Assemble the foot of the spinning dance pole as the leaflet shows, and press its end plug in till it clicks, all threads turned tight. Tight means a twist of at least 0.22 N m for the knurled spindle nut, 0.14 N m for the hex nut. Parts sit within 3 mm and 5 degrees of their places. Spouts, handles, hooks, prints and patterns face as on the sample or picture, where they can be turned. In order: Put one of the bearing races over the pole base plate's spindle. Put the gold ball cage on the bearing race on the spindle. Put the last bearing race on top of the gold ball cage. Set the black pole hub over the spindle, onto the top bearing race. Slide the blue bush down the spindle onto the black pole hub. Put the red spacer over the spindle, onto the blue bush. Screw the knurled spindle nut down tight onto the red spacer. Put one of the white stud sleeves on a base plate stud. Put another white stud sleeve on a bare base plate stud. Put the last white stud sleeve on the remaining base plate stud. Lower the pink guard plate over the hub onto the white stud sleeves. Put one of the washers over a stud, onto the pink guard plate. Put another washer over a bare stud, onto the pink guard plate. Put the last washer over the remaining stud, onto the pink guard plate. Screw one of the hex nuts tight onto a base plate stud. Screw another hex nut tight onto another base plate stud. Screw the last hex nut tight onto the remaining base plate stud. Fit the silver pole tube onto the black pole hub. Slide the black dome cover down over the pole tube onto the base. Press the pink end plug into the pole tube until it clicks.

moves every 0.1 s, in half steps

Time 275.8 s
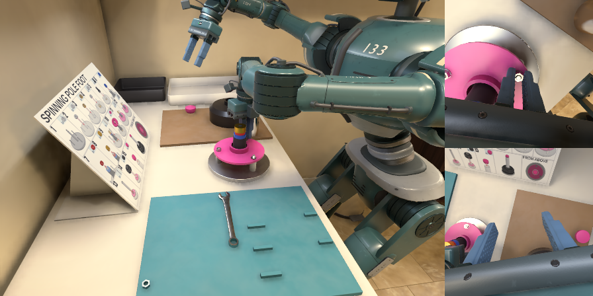C531 R479553466459587472443500582066e553523534 L522604436500600500593500536012e528539362

L498500500500570500500
L498500500500520500510
L498500500500458500509
L498500500500412500500
L500500500500388502500
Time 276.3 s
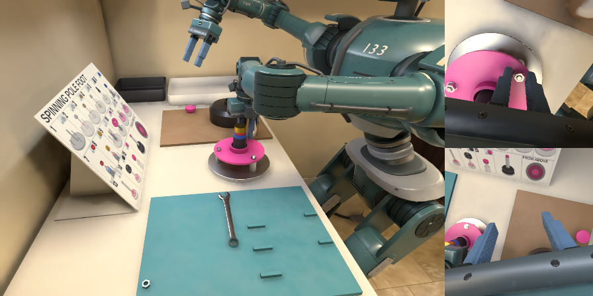C531 R479553466459587472443500582066e553523534 L521604436501600500594499535021e528539362

L500500500500384502500
L500500500502382500500
L500500500502382500500
L502500500500382500500
L502500500500384500500
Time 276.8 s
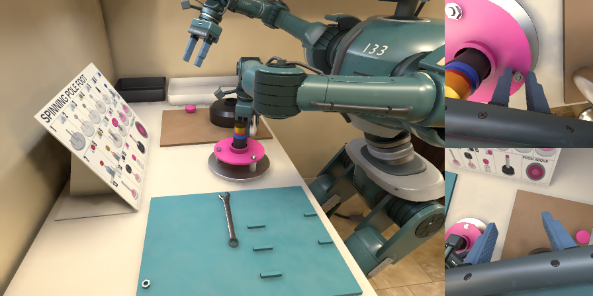C531 R479553466459587472443500582066e553523534 L521604436500600500516500599021e528539362

L500500500500384500500
L498500500502390500500
L500500500500428500500
L500500500500472500500
L500500500
